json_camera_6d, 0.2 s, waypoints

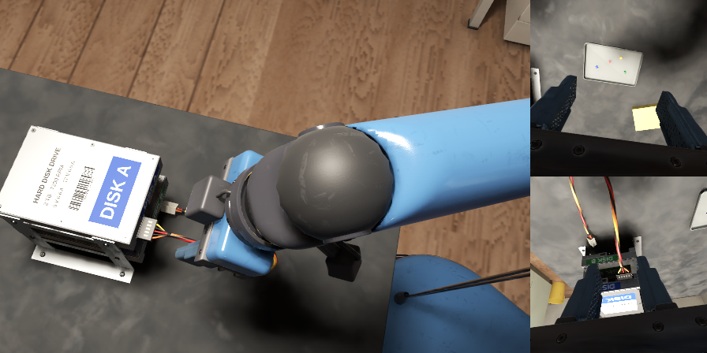R -65 55 545, -49 23 84, -23 90 -38, 42. L -139 230 443, -5 38 92, -22 90 -38, 94. Camera 665, 5 -38 -92
{"right": {"position": [-0.065, 0.055, 0.545], "rotation": [0.839, 0.382, 0.389, -0.233, 0.896, -0.377], "gripper": 0.042}, "left": {"position": [-0.139, 0.230, 0.443], "rotation": [0.975, 0.220, -0.041, -0.219, 0.897, -0.383], "gripper": 0.094}}

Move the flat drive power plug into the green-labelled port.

{"right": {"position": [-0.076, 0.057, 0.552], "rotation": [0.820, 0.391, 0.418, -0.233, 0.895, -0.380], "gripper": 0.042}, "left": {"position": [-0.139, 0.230, 0.443], "rotation": [0.975, 0.221, -0.040, -0.219, 0.897, -0.383], "gripper": 0.094}}
